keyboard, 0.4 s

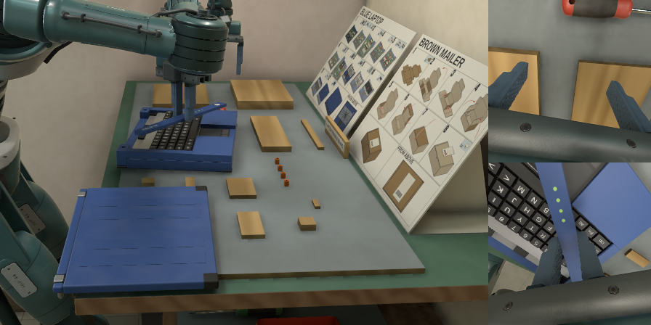R -113 400 1267, 0 100 0, 81 0 -59, 21. L -55 384 1605, -1 100 0, -100 -1 3, 96. Base. Camera 506, 1 37 93, 100 -3 0

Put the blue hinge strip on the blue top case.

R> a59 f1 w39 q22 x11
